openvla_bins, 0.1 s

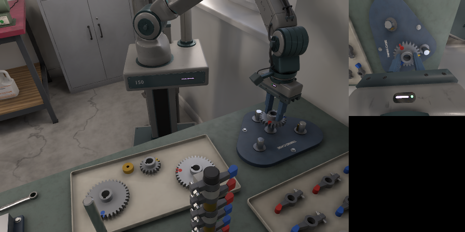R 299 -9 787, 6 78 62, -47 -52 71, 34. Camera 584, -6 -78 -62

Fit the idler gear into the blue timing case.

128 132 131 128 128 129 54
